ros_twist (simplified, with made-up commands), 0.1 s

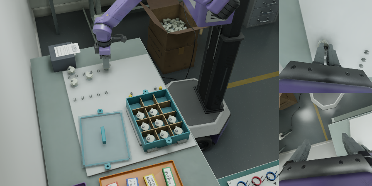R 330 -75 274, 0 0 -100, 0 100 0, 94. L 563 174 49, 0 0 -100, 12 99 0, 13. Base. Camera 646 1285 1036, -15 -67 -73, -98 20 1

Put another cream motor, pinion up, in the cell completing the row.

right_twist: {linear: {x: 0.000, y: 0.000, z: 0.000}, angular: {x: 0.00, y: 0.00, z: 0.00}}
right_gripper: {position: 0.094}
left_twist: {linear: {x: 0.000, y: 0.000, z: 0.000}, angular: {x: 0.00, y: 0.00, z: 0.00}}
left_gripper: {position: 0.000}
cmd_vel: {linear: {x: 0.000, y: 0.000}, angular: {z: 0.00}}
